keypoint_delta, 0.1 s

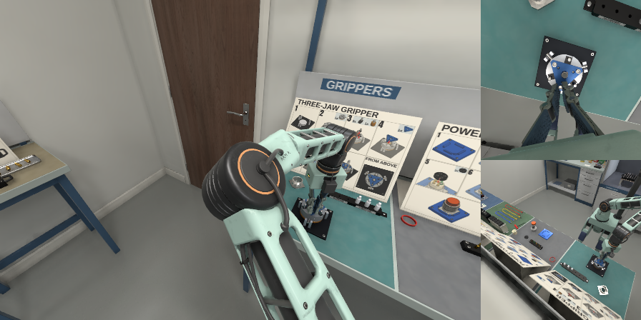R 257 520 425, 1 100 0, 100 -1 -1, 8. Base. Camera 606, 0 59 81, 100 0 0

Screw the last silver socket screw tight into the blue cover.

R499500502513500511492500492 B500500500
